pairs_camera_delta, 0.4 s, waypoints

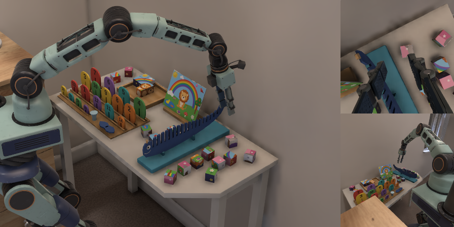R 212 -28 2106, 20 74 65, 48 50 -72, 44. Base. Camera 1312, 1 -83 -55

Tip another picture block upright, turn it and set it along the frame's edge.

position x=+23 y=+84 z=+39 rotation rx=+0.3 ry=+5.0 rz=+1.8
